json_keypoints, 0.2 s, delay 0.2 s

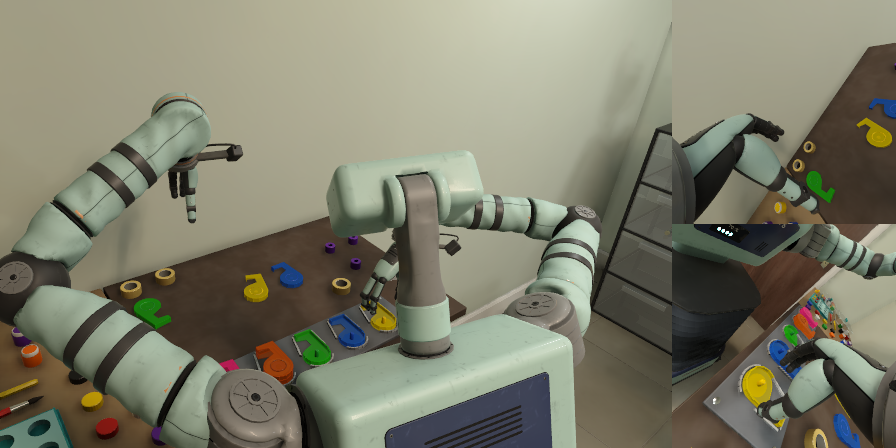R 431 -135 55, 0 0 -100, -22 97 0, 56, tips 13 6 105, 18 74 106, 3 73 105. L 576 203 254, 0 0 -100, -100 0 0, 81, tips 13 10 103, 18 -89 104, 3 -90 105. Base. Camera -262 341 689, 78 -40 -49, -43 -90 6
{"right": {"points": [431.0, -134.7, 175.3, 439.0, -171.5, 55.2, 422.1, -97.8, 55.3], "thumb": [12.9, 5.6, 104.7], "index": [17.7, 74.4, 105.6], "middle": [3.4, 73.3, 105.2]}, "left": {"points": [576.1, 203.2, 373.5, 525.7, 203.3, 253.6, 626.3, 203.4, 253.4], "thumb": [12.7, 10.3, 103.3], "index": [17.8, -89.1, 104.2], "middle": [3.4, -89.6, 105.2]}, "base": [0.0, 0.0, 0.000]}

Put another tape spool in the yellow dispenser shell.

{"right": {"points": [502.7, -155.4, 187.2, 504.2, -183.4, 67.1, 501.7, -126.7, 67.3], "thumb": [12.9, 13.4, 104.7], "index": [17.7, 63.6, 105.6], "middle": [3.4, 63.8, 105.1]}, "left": {"points": [576.5, 203.1, 373.2, 526.0, 203.2, 253.4, 626.6, 203.2, 253.1]}}
